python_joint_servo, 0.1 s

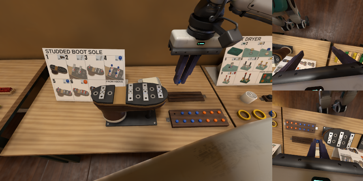R joints 101 63 -82 123 -76 102 -102, 362 -260 1007, 0 0 -100, 29 96 0, 13. L joints -10 119 26 109 121 -93 29, 365 380 1088, 0 0 -100, 0 100 0, 128. Torso joints 343. Base. Head -18 52. Camera 141 -23 1305, 59 -19 -79, -31 -95 0
right.servo_j([1.762, 1.096, -1.438, 2.141, -1.333, 1.779, -1.775])
right.gripper.move(0.013)
left.servo_j([-0.170, 2.077, 0.445, 1.896, 2.120, -1.626, 0.500])
left.gripper.move(0.128)
torso.move(0.343)
base.move(0.000, 0.000, 0.000)
head.move(-0.315, 0.907)

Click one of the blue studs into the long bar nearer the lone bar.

right.servo_j([1.768, 0.910, -1.454, 2.053, -1.335, 1.753, -1.679])
right.gripper.move(0.000)
left.servo_j([-0.171, 2.076, 0.445, 1.896, 2.120, -1.625, 0.499])
head.move(-0.314, 0.907)
